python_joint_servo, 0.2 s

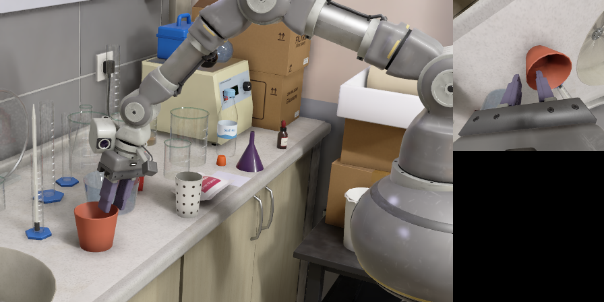R joints -21 66 6 75 -7 24 30, 607 282 83, 21 14 -97, 0 99 15, 32. Torso joints 320. Camera -448 1201 695, 60 -73 -33, -76 -65 6
arm.servo_j([-0.375, 1.156, 0.109, 1.317, -0.120, 0.425, 0.528])
arm.gripper.move(0.032)
torso.move(0.320)

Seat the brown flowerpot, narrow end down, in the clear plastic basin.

arm.servo_j([-0.377, 1.160, 0.107, 1.318, -0.120, 0.417, 0.530])
